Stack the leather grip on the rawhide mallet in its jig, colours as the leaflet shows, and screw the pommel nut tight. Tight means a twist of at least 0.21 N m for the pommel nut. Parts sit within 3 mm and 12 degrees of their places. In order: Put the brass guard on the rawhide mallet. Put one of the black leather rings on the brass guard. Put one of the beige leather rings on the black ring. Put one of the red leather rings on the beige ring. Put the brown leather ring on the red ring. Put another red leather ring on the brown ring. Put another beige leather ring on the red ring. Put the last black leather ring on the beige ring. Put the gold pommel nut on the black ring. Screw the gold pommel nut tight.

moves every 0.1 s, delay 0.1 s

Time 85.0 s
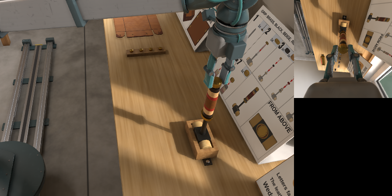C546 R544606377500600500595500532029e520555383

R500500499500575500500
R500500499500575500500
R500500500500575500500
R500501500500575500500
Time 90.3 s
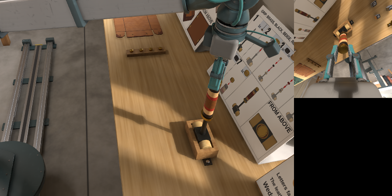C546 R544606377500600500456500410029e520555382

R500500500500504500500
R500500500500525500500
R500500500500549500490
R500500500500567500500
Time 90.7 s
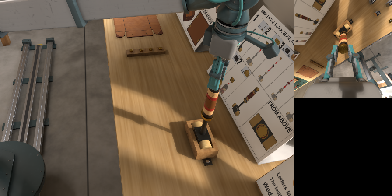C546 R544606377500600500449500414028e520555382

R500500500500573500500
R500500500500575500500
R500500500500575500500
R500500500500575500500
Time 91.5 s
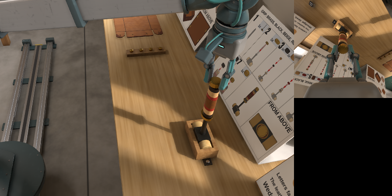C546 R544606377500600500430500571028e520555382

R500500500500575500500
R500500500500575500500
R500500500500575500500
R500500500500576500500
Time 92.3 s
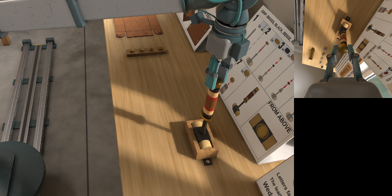C546 R544607377500600500585500553028e520555383

R500500500500575500500
R500500500500575500500
R500501500500575500500
R500501500500575500500
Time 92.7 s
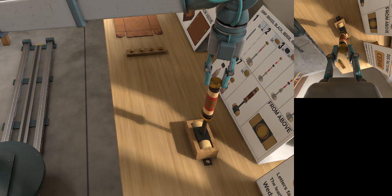C546 R544607377500600500594500466028e520555383

R500501500500575500500
R500501500500575500500
R500501500500571500500
R500501500500551500500
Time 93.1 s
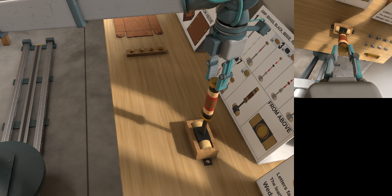C546 R544607377500600500543500410028e520555383

R500500500500527500500
hold
hold
hold
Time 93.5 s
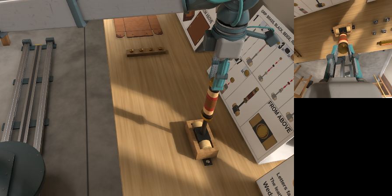C546 R544607377500600500500500400028e520555382

R500500500500500500510
hold
hold
hold
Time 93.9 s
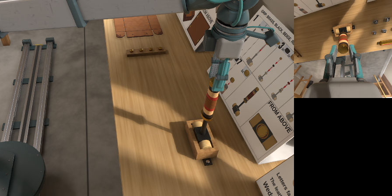C546 R544607377500600500499500400039e520555382

R500500500500496500500
R500500500500475500500
R500500500500451500500
R500500500500433500500
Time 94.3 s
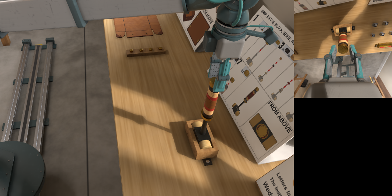C546 R544607377500600500515500401038e520555382

R500500500500427500500
R500500500500425500500
R500500500500425500500
R500500500500425500500
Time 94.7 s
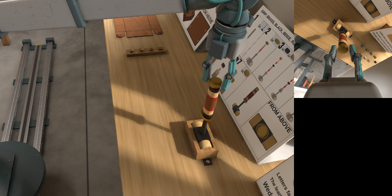C546 R544607377500600500585500447038e520555383

R500500500500425500500
R500500500500425500500
R500500500500425500500
R500500500500425501500
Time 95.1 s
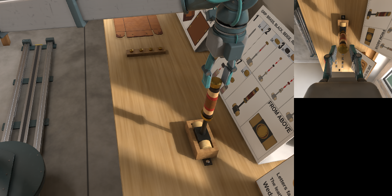C546 R544607377500600500594500533038e520556383

R500500500500425501500
R500500500500425500500
R500500500500425500500
R500500500500425500500
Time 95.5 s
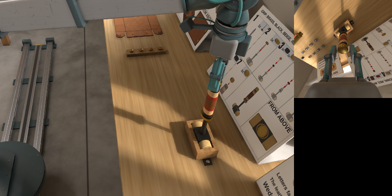C546 R544607377500600500544500590038e520555383

R500500500500425500500
R500500500500425500500
R500500500500425500500
R500500500500425500500
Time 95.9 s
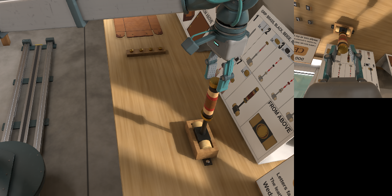C546 R544607377500600500447500585038e520556382

R500500500500425500500
R500500500500425500500
R500500500500425500500
R500500500500425500500
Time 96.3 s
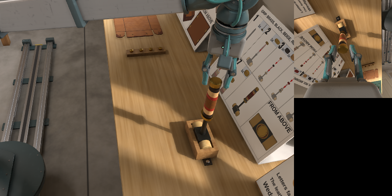C546 R544607377500600500401500512038e520555382

R500500500500425500500
R500500500500425500500
R500500500500429500500
R500500500500450500500
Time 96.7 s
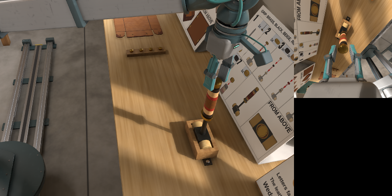C546 R544607377500600500421500438038e520555382

R500500500500474500500
hold
R500500500500498500500
hold
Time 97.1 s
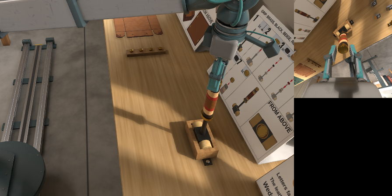C546 R544607377500600500456500410038e520555382

hold
R500500500500500500483
hold
hold
hold
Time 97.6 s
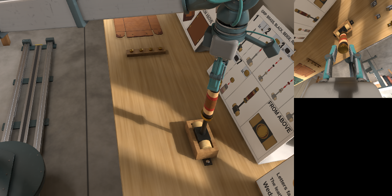C546 R544607377500600500456500410035e520555382

hold
hold
R500500500500504500500
R500500500500525500490
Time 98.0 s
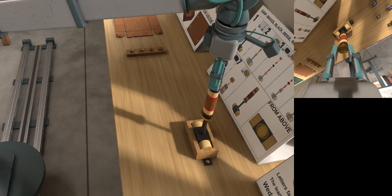C546 R544607377500600500456500410029e520555382

R500500500500549500500
R500500500500567500500
R500500500500573500500
R500500500500575500500
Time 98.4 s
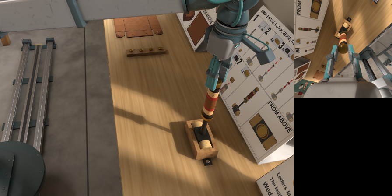C546 R544607377500600500428500431029e520555382

R500500500500575500500
R500500500500575500500
R500500500500575500500
R500500500500575500500
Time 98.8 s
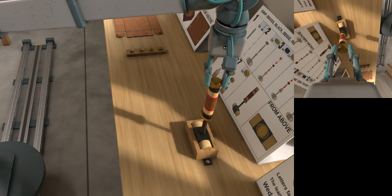C546 R544607377500600500403500523029e520556382

R500500500500575500500
R500500500500575500500
R500500500500575500500
R500500500500575500500
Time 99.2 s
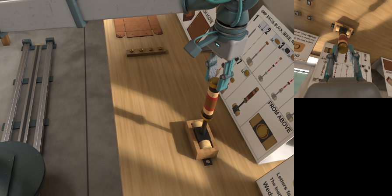C546 R544607377500600500457500590029e520556382

R500500500500575500500
R500500500500575500500
R500500500500576500500
R500500500500576500500
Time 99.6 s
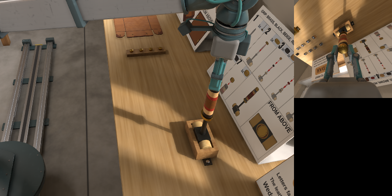C546 R544607377500600500544500590029e520556382

R500500500500575500500
R500500500500575500500
R500500500500575500500
R500500500500575500500
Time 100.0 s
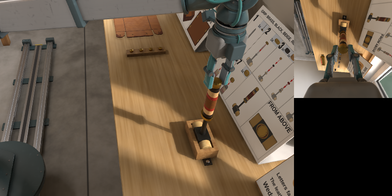C546 R544607377500600500595500532029e520556383

R500500500500575500500
R500500500500575500500
R500500500500575500500
R500500500500575500500
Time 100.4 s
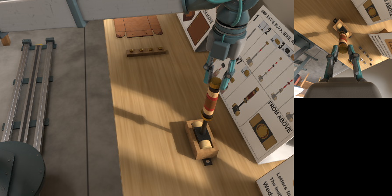C546 R544607377500600500578500437029e520556383

R500500500500571500500
R500500500500551500500
R500500500500527500500
hold
